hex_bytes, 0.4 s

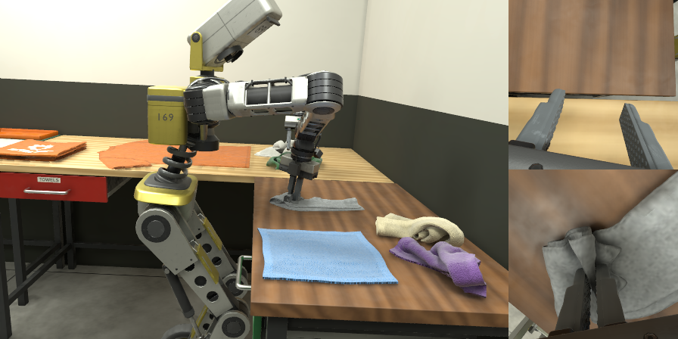R 137 360 1227, -13 99 7, 85 14 -50, 8. L 177 265 1564, -8 88 -46, -98 0 19, 55. Base. Camera 1184, 1 22 97, 100 -5 0

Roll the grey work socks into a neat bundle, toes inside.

8007F77D981680A800F398008008008008008007F7800800800
